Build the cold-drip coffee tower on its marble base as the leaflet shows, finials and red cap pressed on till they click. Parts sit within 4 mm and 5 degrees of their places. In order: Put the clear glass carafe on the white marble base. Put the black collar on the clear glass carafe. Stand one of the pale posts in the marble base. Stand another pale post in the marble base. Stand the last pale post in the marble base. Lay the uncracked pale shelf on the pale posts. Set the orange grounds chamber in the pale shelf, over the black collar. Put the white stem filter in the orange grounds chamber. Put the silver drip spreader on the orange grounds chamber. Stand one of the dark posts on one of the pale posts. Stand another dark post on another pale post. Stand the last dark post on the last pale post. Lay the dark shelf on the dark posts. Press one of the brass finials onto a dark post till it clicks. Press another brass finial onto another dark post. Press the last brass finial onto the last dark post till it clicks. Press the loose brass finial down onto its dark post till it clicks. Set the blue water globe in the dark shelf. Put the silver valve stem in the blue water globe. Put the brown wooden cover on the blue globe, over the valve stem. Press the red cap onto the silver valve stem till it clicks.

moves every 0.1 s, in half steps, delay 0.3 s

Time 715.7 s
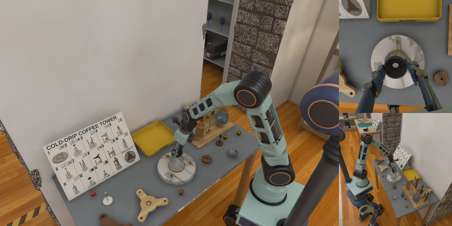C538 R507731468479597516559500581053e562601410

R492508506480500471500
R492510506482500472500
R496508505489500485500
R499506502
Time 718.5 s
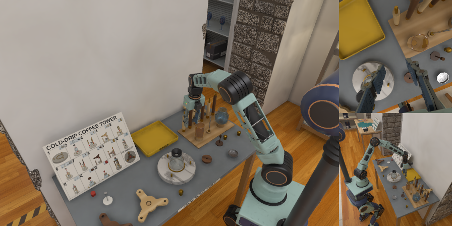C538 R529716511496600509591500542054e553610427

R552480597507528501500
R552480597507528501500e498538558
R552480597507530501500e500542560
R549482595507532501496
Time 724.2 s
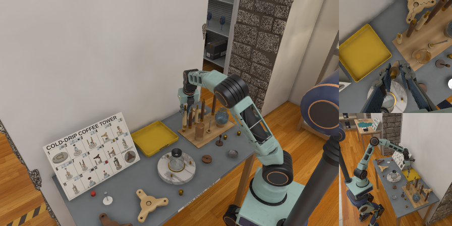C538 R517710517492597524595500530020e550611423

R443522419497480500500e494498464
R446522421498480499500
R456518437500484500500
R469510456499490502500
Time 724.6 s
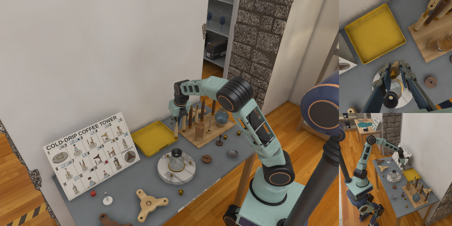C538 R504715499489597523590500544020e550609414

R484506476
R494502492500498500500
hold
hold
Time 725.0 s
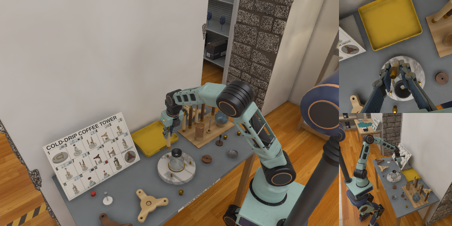C538 R495719485487597521584500555020e549609408

R499520502
R499540502
R499546502
R500538500
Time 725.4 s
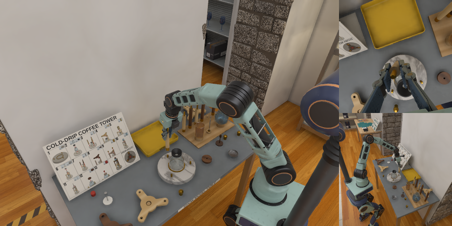C538 R494719484486597520583500555020e549609408

R501526498
R501520498
R500516500
R499514502
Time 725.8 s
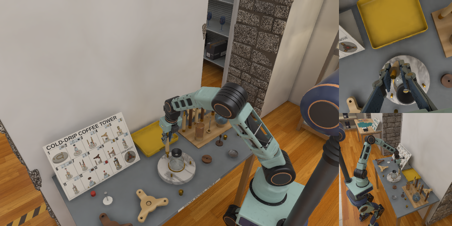C538 R493727484486597521583500555020e545612410

R500516500
R500516500
R500518500
R500516500
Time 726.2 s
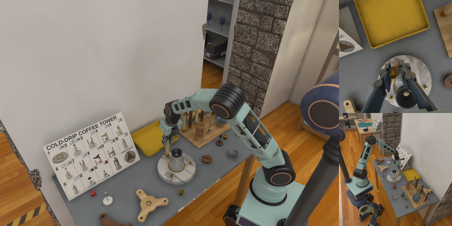C538 R493732484487597520583500555020e544613411

hold
hold
R500508500500500500513
hold
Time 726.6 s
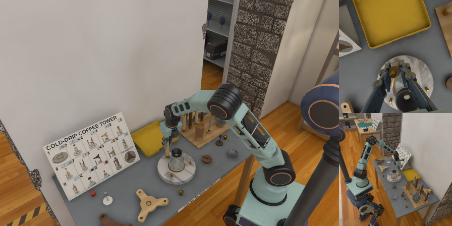C538 R493734484486597521583500555020e542614412

hold
R500502500
hold
hold
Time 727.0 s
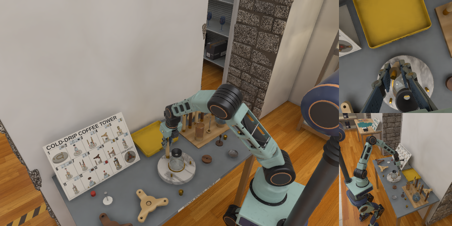C538 R493735484486597521583500555027e542614412

hold
hold
R500468500
R500434500
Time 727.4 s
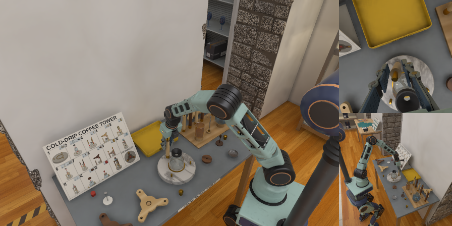C538 R493736484486597521583500555033e542614412

R501408498
R502404501498498499500e533472478
R515416520497492497500
R531440538495486496505
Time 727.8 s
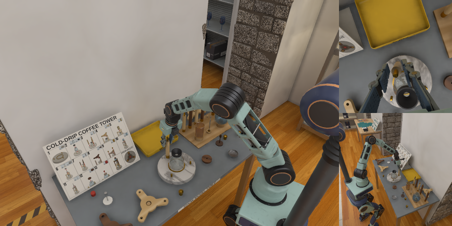C538 R493729484486597521583500555033e545612410

R547462559494476495500
R554478570492468494506
R553488583491466492500
R548496589492466491503
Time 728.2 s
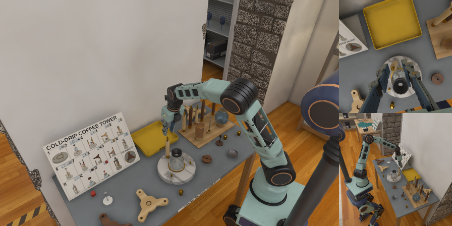C538 R497711488486597518580500560035e553606410

R541502591494466492500
R536504595494466492503
R534508600495466491500e481560588
R529514599496466492500
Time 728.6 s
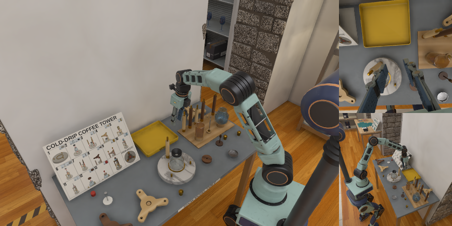C538 R508707505488599509563500578044e554609425

R528518598498466490500
R527518593498468490500
R520516576498474493500
R514512556501480496500
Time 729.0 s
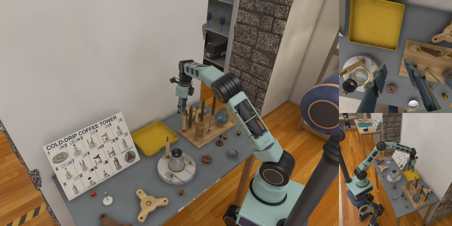C538 R515709526494600502540500591047e550622444

R507506532501488498500
hold
hold
hold
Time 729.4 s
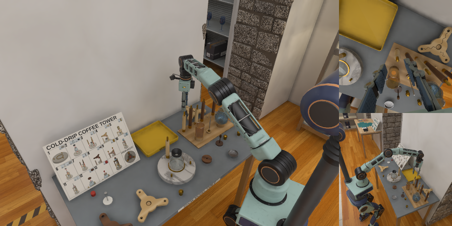C538 R521713543500600499521501598047e552637461

R500500500
R500504500500500500489
R498524496
R498546493
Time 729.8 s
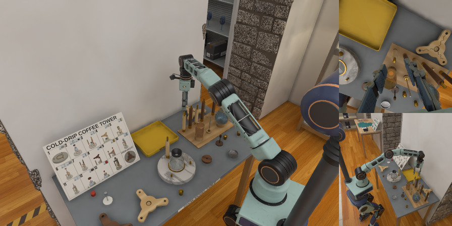C538 R521713544500600500519500598047e552639463

R498560496
R500566500
R500570500
R500568500
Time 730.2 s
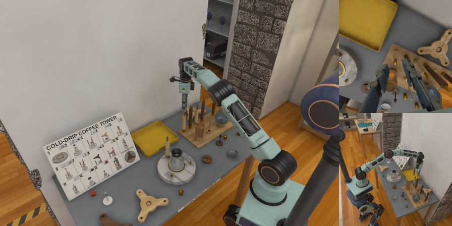C538 R520718543500600499519501598036e551639462

R500558500
R500550500e487520503
R500528500
hold
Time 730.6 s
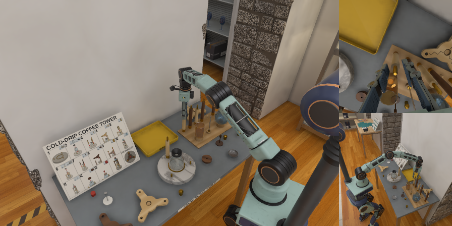C538 R520732543500600499519501598036e550643463

R500500500
R500500500501500498475
hold
hold
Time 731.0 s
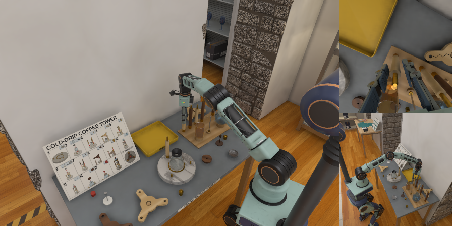C538 R520739543500600499519501598036e548645464

hold
hold
hold
hold
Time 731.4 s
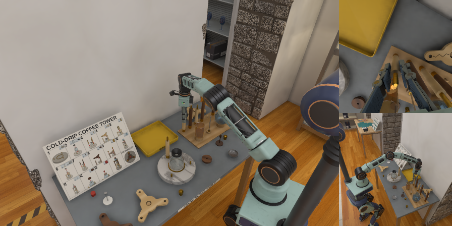C538 R520739543500600500519500598021e548645463

hold
R500480500
R497456497
R486438486500502500500
R469434472
R448446450500504500500
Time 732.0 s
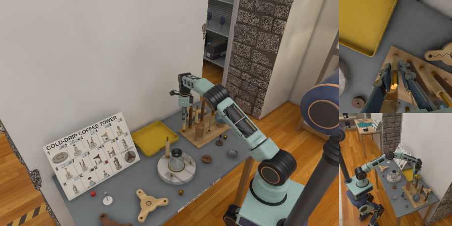C538 R520738543500600500519500598020e548645463

R434464435500508500500
R429476426500508500500
R430482424498506499500
R437486422498506499500e474480447
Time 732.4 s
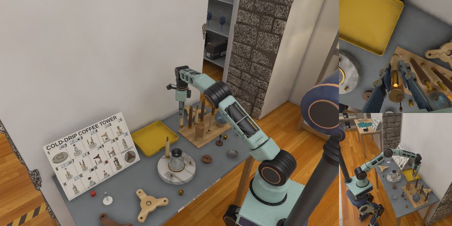C538 R514725537500600500521500598020e547638457

R443490419499506502500e476476441
R446490411499506502500
R450490410500506500500
R454492408498506499500
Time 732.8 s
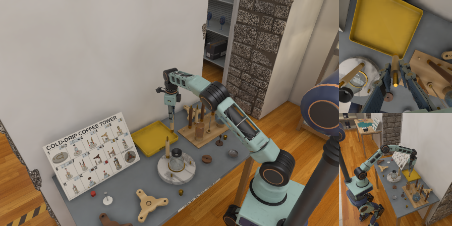C538 R499721521501600500526499596020e541632446

R458494406498508499500
R465494407500508500500
R472496402500506500500
R484496396498506499500
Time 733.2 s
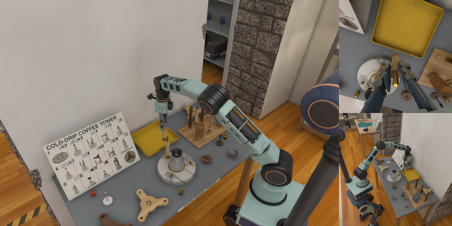C538 R488719501500600500531500595020e537626432

R500496399498508499500e517466436
R521496403499508502500e531458435
R536498406499508502500
R552500418498508499500
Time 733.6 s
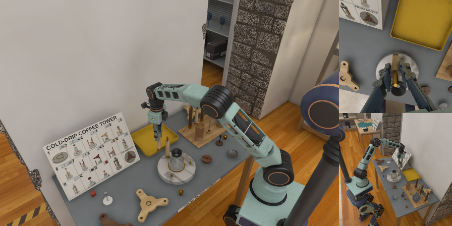C538 R482718480500600501536499593020e538619419

R559500429500506497500
R554500444498504499500
R542500462498504499500
R524500481
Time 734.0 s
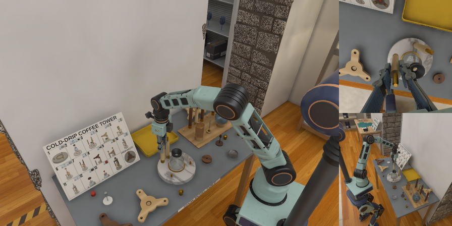C538 R489718460499600500542500591020e548609406

hold
hold
hold
R500520500
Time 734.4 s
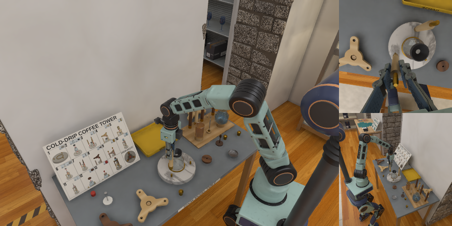C538 R498718451499600500544500590020e557604402

R501540498
R500546497
R498536499
R500528500
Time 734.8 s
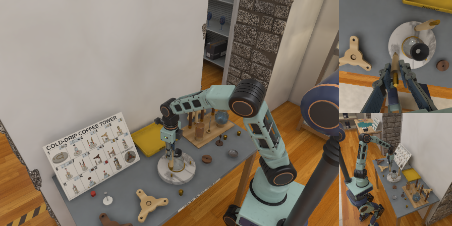C538 R498720451500600500544500590020e555604402

R500522500
R501518498
R501516498
R500514500
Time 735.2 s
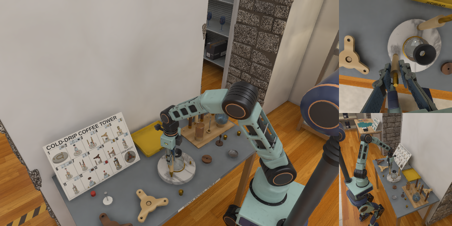C538 R498728451500600500544500590020e551607403

R499514502
R500516500
R500516500
R500510500
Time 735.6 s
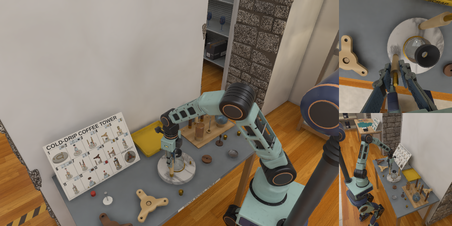C538 R498732450500600500544500590020e549608404

hold
hold
R500508500500500500513
hold
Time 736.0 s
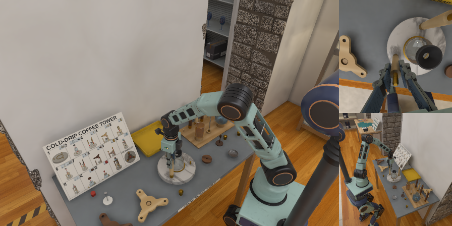C538 R498734450500600500544500590020e548609404

hold
hold
hold
hold
R500466500
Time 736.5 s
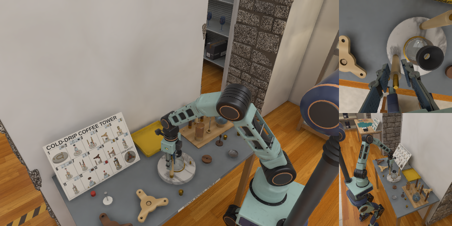C538 R498736451500600500544500590033e548609404

R500432500e531478484
R500408500
R500400503
R514416530501510498500
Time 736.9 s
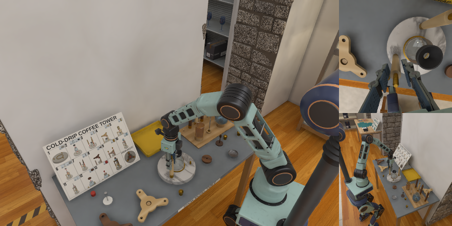C538 R498733450500600500544500590034e549608404

R529444563500520500503
R537470585500528500500
R545480597500532500504
R544484601502532501500
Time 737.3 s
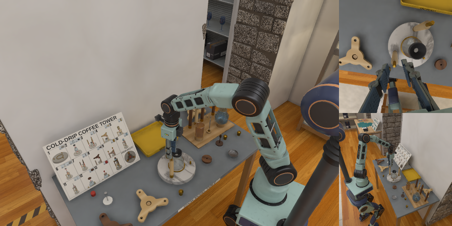C538 R500713453499600501547500588034e559602402

R541484601502530501500
R539484600503532503500e478516533
R540484603504532501504
R537482600504532501500
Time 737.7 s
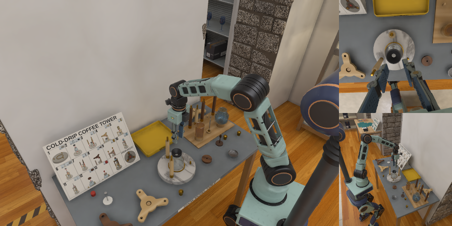C538 R508708473498600501565500576038e559603409

R537482606504534501500
R535482602503534503500
R534484600502534501503
R534486603503534500500
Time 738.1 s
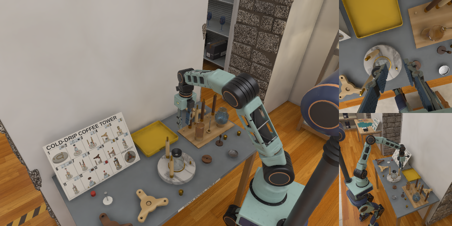C538 R517704495498600503582500558042e554607417

R536492605504534501500
R535500602504534501500e488548568
R538506601504536501500
R538518601504536501500
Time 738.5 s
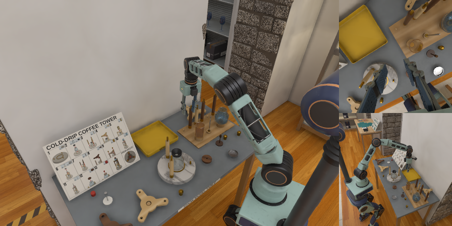C538 R525700518498600504594500535045e550614432

R539528600504534501503
R539538594506532499500
R538546586506532499500
R531542567504526501500
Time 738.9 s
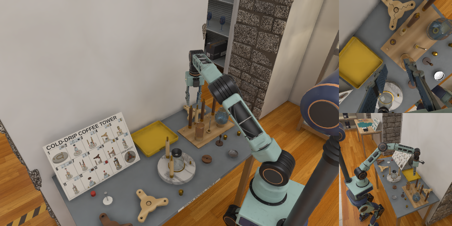C538 R533701540500600507600500509045e549626449

R523534550504518501500
R510520526504510501500
hold
hold
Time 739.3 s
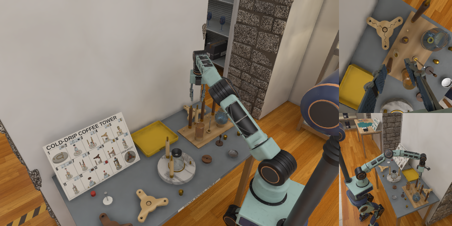C538 R541710558502600508599499486048e554641465

R500498500
R500504500500500500488
R498524499
R498548496
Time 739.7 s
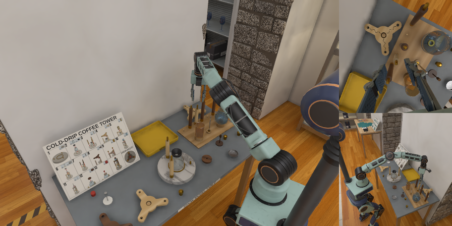C538 R542713561502600510598500481048e555643467

R500562497e481516498
R500566500e483522499
R500566500e486522501
R500568500
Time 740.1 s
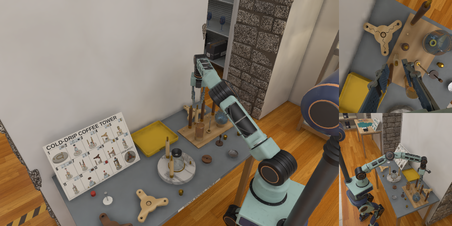C538 R542718561502600510598500481036e553644467

R500560500
R500550500
R500528500
hold
